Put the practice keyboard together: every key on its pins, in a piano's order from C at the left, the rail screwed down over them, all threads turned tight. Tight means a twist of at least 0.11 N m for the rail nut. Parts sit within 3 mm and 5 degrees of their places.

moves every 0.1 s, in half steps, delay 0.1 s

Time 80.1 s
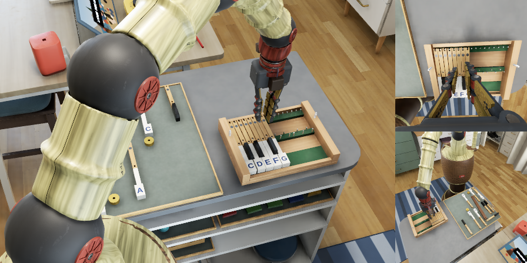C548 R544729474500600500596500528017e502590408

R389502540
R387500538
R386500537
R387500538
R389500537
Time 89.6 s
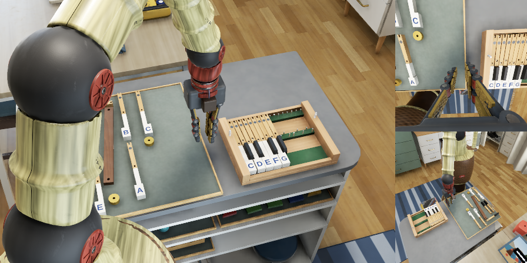C548 R499730453501600500596499528020e480573399

R377502487500502503500
R377500487
R382504486
R393514488500500503497
R423534491
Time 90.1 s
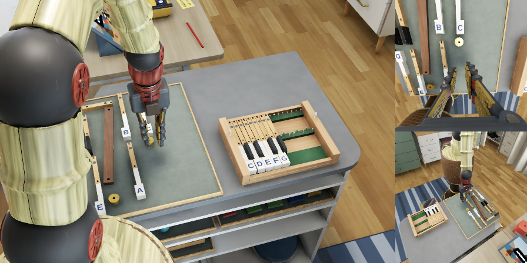C548 R469730450501600500596499527020e462571399

R455554495
R483556497
R497546500501500502500
R502526499
hold
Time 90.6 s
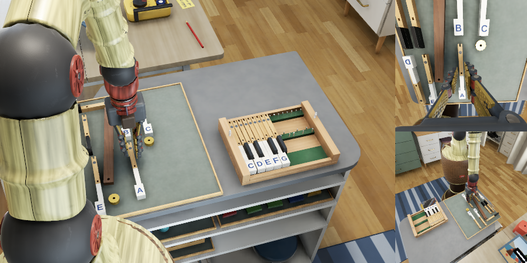C548 R460742449500600500596500528017e458579406

hold
hold
hold
hold
hold
R503502498
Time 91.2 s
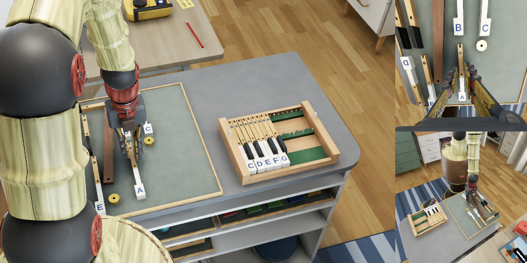C548 R460742449500600500596500528017e459579406

hold
R503502498
hold
R502500499
hold
R502506499
R499518498
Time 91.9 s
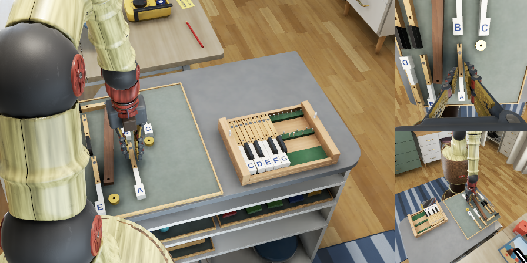C548 R461743449500600500596500528017e459579406

R499528498
R500530500
R502522499
R502512496
R502504496500500500483
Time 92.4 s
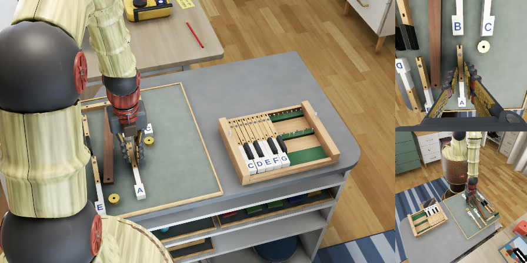C548 R461748449500600500596500528017e459584409

R502502499
hold
hold
hold
hold
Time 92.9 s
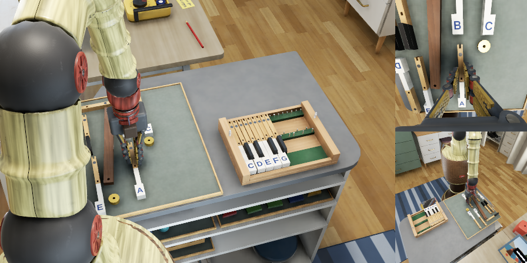C548 R461749449500600500596500528012e459584409

hold
hold
R500490497
R500472497
R502442499
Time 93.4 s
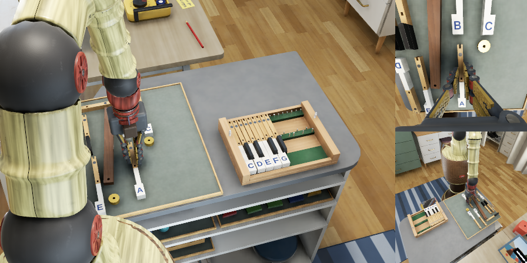C548 R460747449500600500596500528012e459581407

R506412498
R532408507
R573430517
R606464525
R624488532
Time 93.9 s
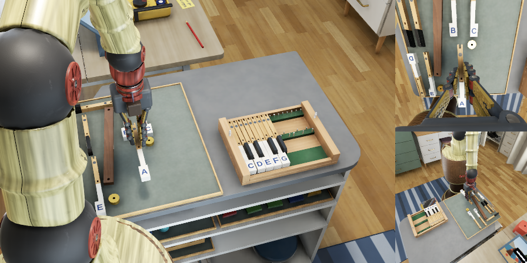C548 R474726452500600500596500528012e466569398

R630500530
R630502530
R627502527
R627502527
R629502529
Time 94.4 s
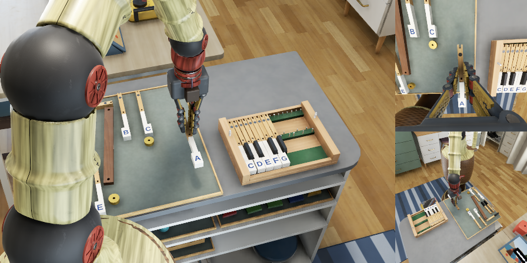C548 R505726459499600500596501528012e485575401

R630502530502500499500
R630502530
R627502530
R624502529
R624500529
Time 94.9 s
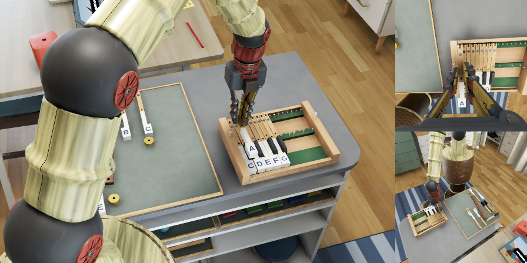C548 R543726468499600499596501528012e503586404

R609510525
R584528518
R551542510
R522546504
R504536499
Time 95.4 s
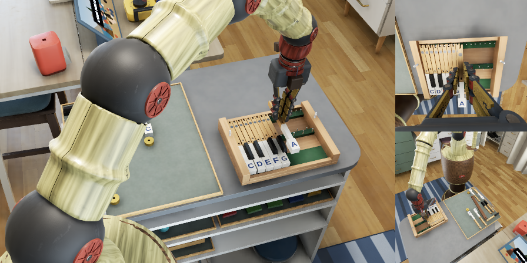C548 R562734473499600499596501528012e514600407

R498518497
hold
hold
hold
hold
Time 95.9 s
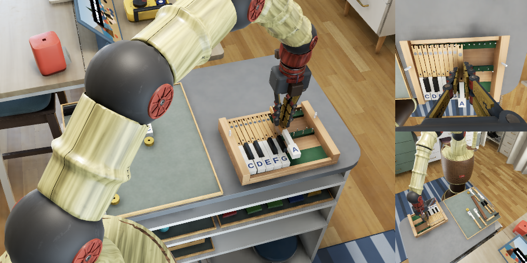C548 R562736473500600500596500527012e514601407

R494502499
R494500499
hold
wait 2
R499504498500498500500
R499508498
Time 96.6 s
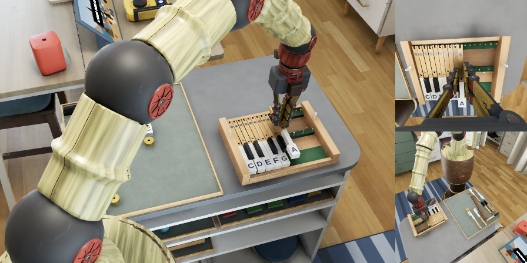C548 R562736473500600500596500528012e514601408

R499512498
R499512498
R498512497
R498510497
R499510498
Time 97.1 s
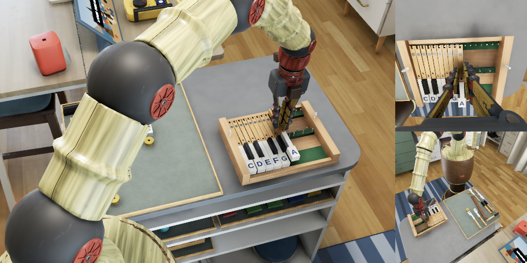C548 R562739473500600500596500528012e514603408

R499510498
R498512497
R498514497502500499510
R498510497500500500505
hold
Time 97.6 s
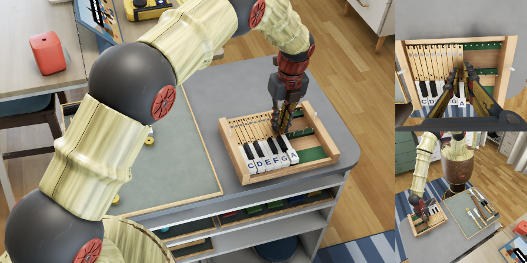C548 R562742473500600500596500528012e515605409

hold
hold
hold
hold
hold
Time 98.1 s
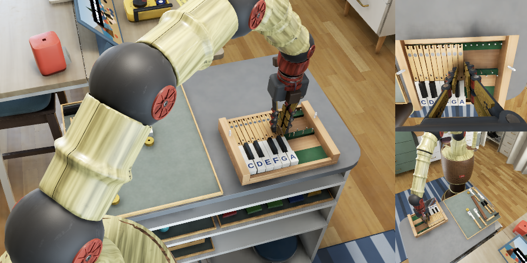C548 R562742473500600500596500528017e515605409

R499482498
R494460499502496499500
R480440502502482499500
R458436503500464500500
R434458508500444500500
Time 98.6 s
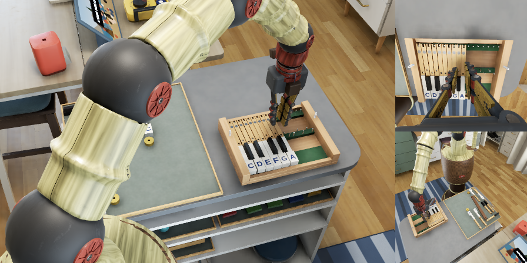C548 R556730473500600500589500546017e511596407

R418486512500428500500
R412502511500422500500
R413502513500422500500
R412500511500422500500
R411498509500422500500
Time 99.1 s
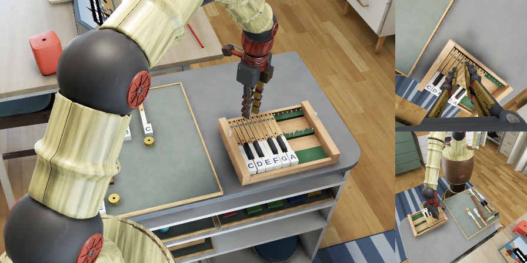C548 R535730477501600500543499590017e498589409

R411500509501422502500
R412500511500422503500
R413500513498422501500
R413500513500422500500
R412500511501422502500
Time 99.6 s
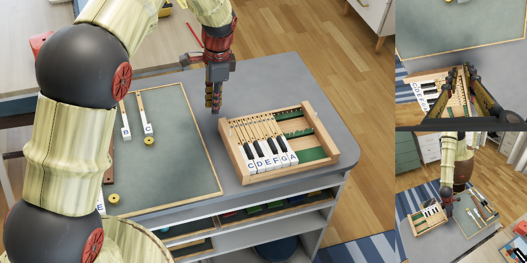C548 R511730481501600500471500596017e486586411

R411500509501422502500
R412500511501422502500
R412500514501420502500
R412502511500420503500
R412502511500422500500
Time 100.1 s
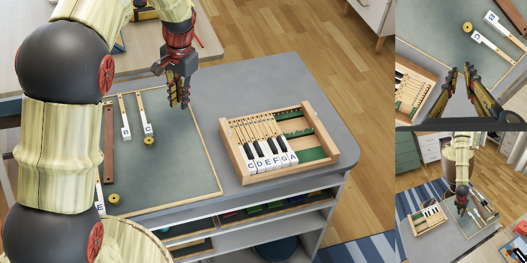C548 R485730485500600500410500544017e473585414

R414502510500422500500
R414500510501422502500
R415500512501422502500
R415500512501422502500
R415502512500422503500
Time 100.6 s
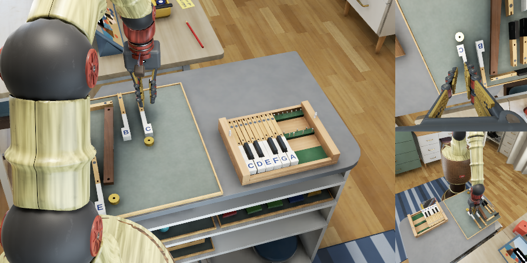C548 R462730488501600500404501472017e460585415

R415502512500422503500
R413500513501422502500
R413498513501422502500
R415500512500422500500
R417502510501422502500
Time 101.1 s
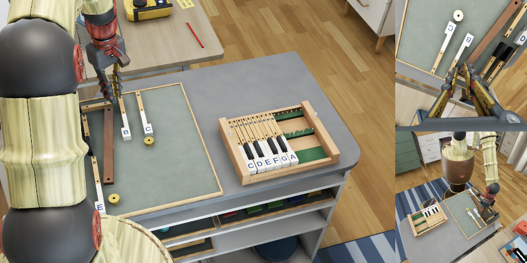C548 R438730492501600500447500415017e447587417

R417502510501420502500
R417500510501420502500
R415502512501422502500
R419508511500428503500
R440532509500444503500
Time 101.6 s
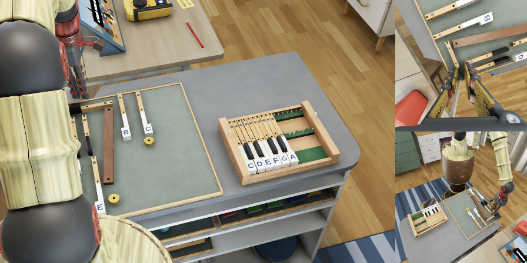C548 R417730495501600500510500400017e434592419

R465556506501464502500
R486560500501482502500
R497546500
R503526498
R503508498
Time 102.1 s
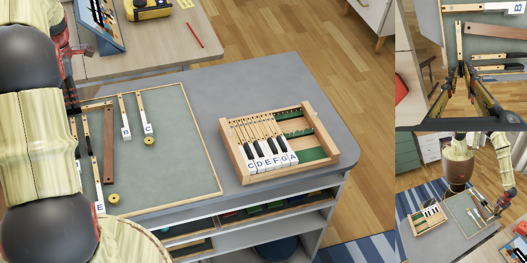C548 R412742496500600499527499404017e431601423

hold
Re497498507
hold
hold
hold
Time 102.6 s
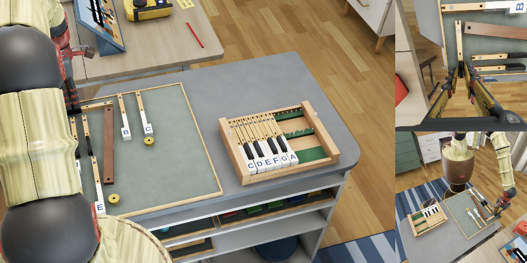C548 R412742496500600500527500404017e431601423

hold
R504500495
R505500497
R505500497
hold
hold
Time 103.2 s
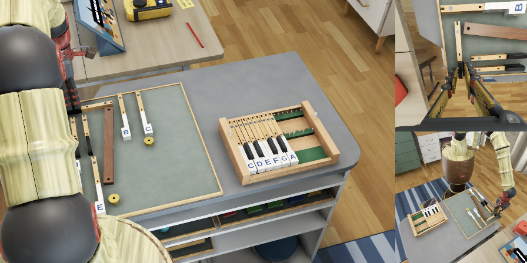C548 R412742496500600500527500404017e431600423

hold
R497506500
R494512499500498500500
R496516498
R499514498
R499510498
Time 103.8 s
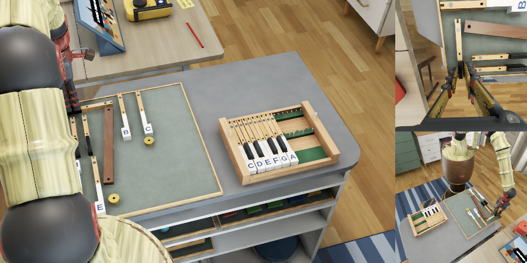C548 R411745496500600500527500404017e430603424

R500506497500500500483
hold
hold
hold
hold
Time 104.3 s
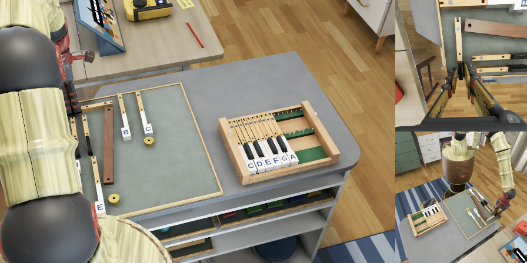C548 R411746496500600500527499404011e430603424

hold
hold
hold
R502498499
R502482499
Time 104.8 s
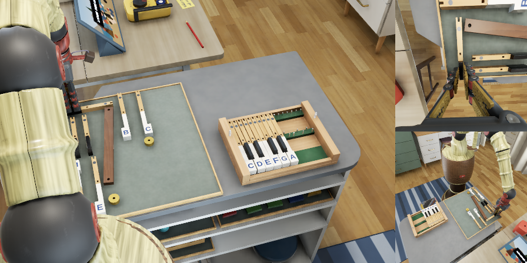C548 R411746496500600499527499404010e430603424

R502460499
R503428498
R509408496500506500500
R534414493500528500500
R564440484500554500500
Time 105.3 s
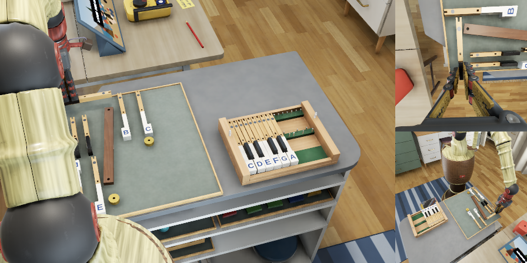C548 R412730496500600501523501403010e433590418

R584470480498568501500
R588490479497574500500
R590500478499576498500
R589500481499576498500
R590500478499576498500
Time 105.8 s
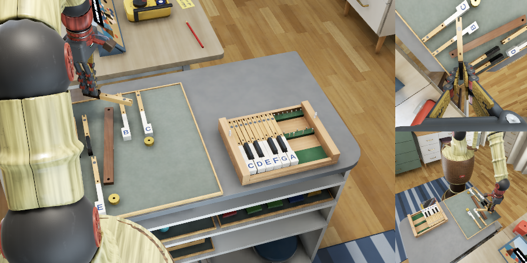C548 R435724491500600500459500409010e446582415

R590500478499576498500
R590500478499576498500
R591498479499576498500
R591502477499578498500
R590502478499578498500
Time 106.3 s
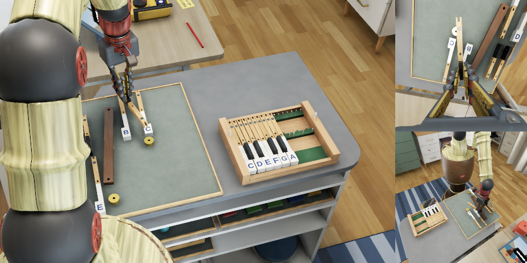C548 R461724485499600500406500465010e459579412

R590500478499576498500
R590500478499576498500
R589500481500576497500
R589500481500576497500
R588500479499576498500
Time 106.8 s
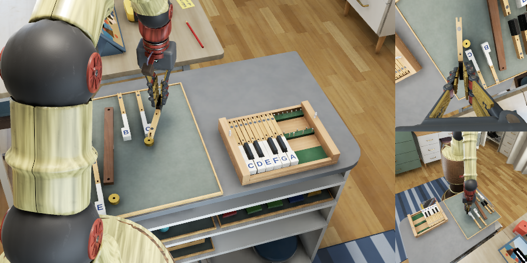C548 R483724480500600500404500529010e471578409

R590502478500576500500
R590502478500576500500
R588500479499576498500
R587500480499576498500
R587500480499576498500
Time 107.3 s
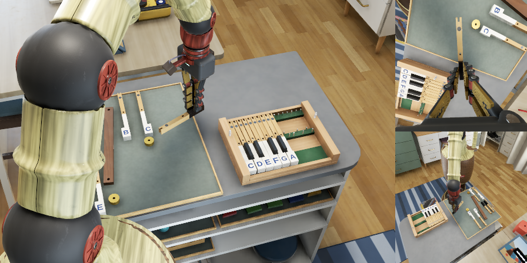C548 R507724474500600500447500585010e485579406

R588502479499576498500
R587500477499576498500
R587500477499576498500
R588500479500576497500
R587500480500576497500
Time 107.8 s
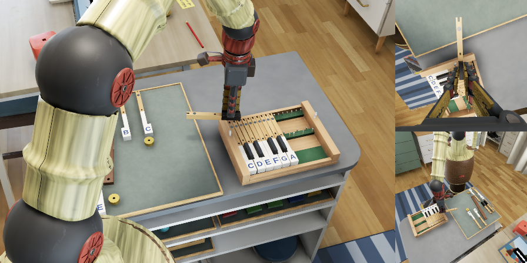C548 R532724469499600500516500599010e498582403

R587498480499576498500
R585500478500576500500
R585502478500576500500
R585500478499576498500
R582502481499574498500
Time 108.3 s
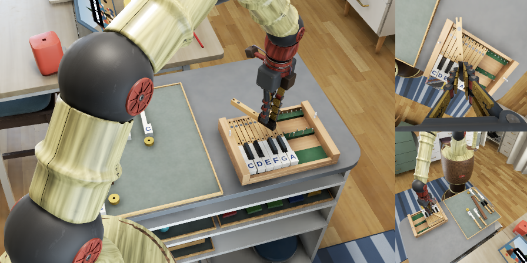C548 R558724463499600500581501558010e510586400

R566520482500560497500
R548538488500542497500
R523544494500522497500
R506540498
R498524497
